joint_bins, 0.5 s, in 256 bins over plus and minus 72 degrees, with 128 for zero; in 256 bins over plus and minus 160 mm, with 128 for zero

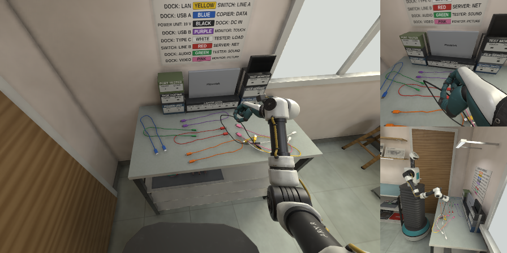R joints 34 16 89 48 -81 16, 601 -202 999, -3 61 -79, 100 6 1, 0, tips 18 39 106, 19 51 108, 7 45 63, -10 43 56, -22 42 51. Torso joints 396. Base. Head 1 46. Camera 79 -2 1499, 68 2 -73, 2 -100 0

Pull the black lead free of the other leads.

144 142 120 159 113 126 0 128 128 128 129 127 128 128 128 128 128 128 128 128 128 128 128 128 128 128 128 128
